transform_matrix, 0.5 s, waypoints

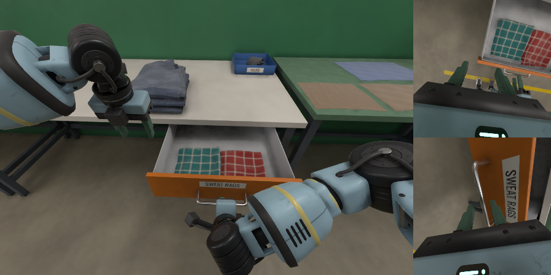R 466 -50 721, 72 -3 -70, 70 -3 72, 36. L 561 182 948, 20 0 -98, -5 -100 -1, 60. Base. Head 0 42. Camera 223 0 1234, 74 0 -67, 0 -100 0
right matrix: 0.040 0.697 0.716 0.466 0.999 -0.028 -0.028 -0.050 0.001 0.717 -0.697 0.721; gripper: 0.036
left matrix: 0.978 -0.052 0.202 0.561 -0.053 -0.999 -0.001 0.182 0.202 -0.010 -0.979 0.948; gripper: 0.060
base: 0.000 0.000 0.000
head: 0.000 0.733

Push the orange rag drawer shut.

right matrix: 0.039 0.694 0.719 0.489 0.999 -0.028 -0.027 -0.050 0.001 0.719 -0.695 0.703
head: -0.003 0.732
